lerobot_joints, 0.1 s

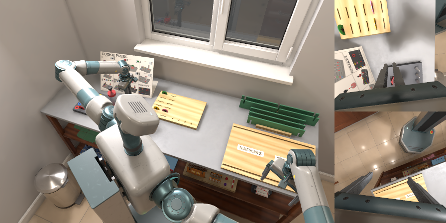R joints 106 71 -92 122 -79 98 -129, 470 -392 333, 0 0 -100, 0 100 0, 128. L joints 62 101 -84 109 -93 68 -50, 343 651 132, -1 0 -100, -86 -51 0, 18. Torso joints 720. Base. Camera -101 -451 1330, 36 53 -77, 80 -60 -4
{"right_j1.pos": 105.8, "right_j2.pos": 70.9, "right_j3.pos": -92.4, "right_j4.pos": 121.7, "right_j5.pos": -79.0, "right_j6.pos": 97.8, "right_j7.pos": -128.5, "right_grip.pos": 100, "left_j1.pos": 61.7, "left_j2.pos": 100.6, "left_j3.pos": -84.0, "left_j4.pos": 109.1, "left_j5.pos": -92.7, "left_j6.pos": 68.0, "left_j7.pos": -49.7, "left_grip.pos": 14, "t1.pos": 720.4, "forward.pos": 0.0, "left.pos": 0.0, "turn_left.pos": 0.0}

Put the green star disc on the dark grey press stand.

{"right_j1.pos": 105.7, "right_j2.pos": 70.9, "right_j3.pos": -92.4, "right_j4.pos": 121.7, "right_j5.pos": -79.0, "right_j6.pos": 97.8, "right_j7.pos": -128.5, "right_grip.pos": 100, "left_j1.pos": 62.5, "left_j2.pos": 92.6, "left_j3.pos": -80.2, "left_j4.pos": 103.2, "left_j5.pos": -93.0, "left_j6.pos": 72.5, "left_j7.pos": -47.8, "left_grip.pos": 14, "t1.pos": 720.4, "forward.pos": -0.1, "left.pos": 0.1, "turn_left.pos": 0.0}
